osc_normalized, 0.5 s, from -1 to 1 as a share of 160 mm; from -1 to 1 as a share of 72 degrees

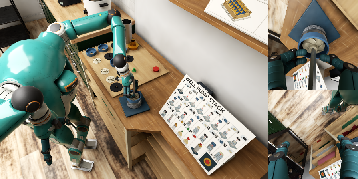R 254 -360 1135, 0 -1 -100, 0 100 -1, 126, tips 0 -75 146, 12 74 147, -12 74 147. L 484 68 910, 33 -15 -93, 36 93 -2, 30, tips 0 24 130, 12 -23 131, -12 -23 131. Base. Camera 558 -613 1730, -7 66 -75, 99 10 -1

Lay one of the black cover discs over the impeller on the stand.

[0.000, 0.000, 0.000, 0.000, 0.000, 0.000, -1.00, 0.000, 0.000, 0.000, 0.000, 0.000, 0.000, 0.000, 0.000, 0.000, -0.002, 0.002, 0.082, 0.000, 0.000, 0.000, 0.52, 0.000, 0.000, 0.000, 0.000, 0.000, 0.000, 0.000, 0.000, 0.000, 0.000, 0.000, 0.000]
